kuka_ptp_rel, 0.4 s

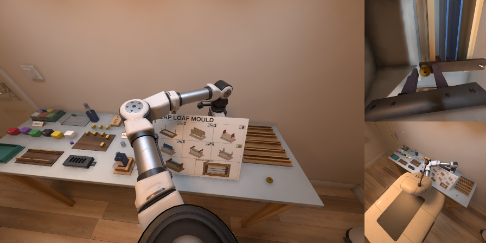R joints -36 98 90 97 82 89 20, 753 -112 991, -1 1 -100, 99 16 -1, 36. Torso joints 690. Base. Camera 253 8 1487, 73 7 -68, 10 -100 0

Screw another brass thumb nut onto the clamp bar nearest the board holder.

PTP_REL {A1 -0.18, A2 1.67, A3 1.48, A4 0.36, A5 -1.19, A6 -2.00, A7 -51.27}
